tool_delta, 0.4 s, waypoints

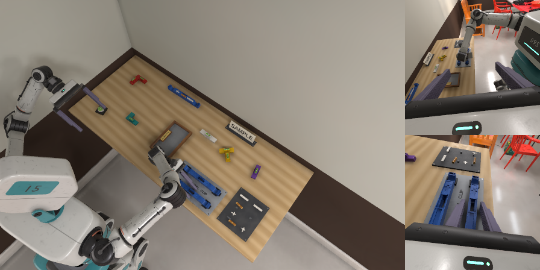R -78 1412 461, 60 63 -50, -64 0 -77, 42. L -491 1076 679, 70 51 -50, -57 -2 -82, 128. Base. Camera 1439, -1 88 48, 100 2 0

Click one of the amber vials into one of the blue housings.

R536493489507498493509 L500500500 B500500500
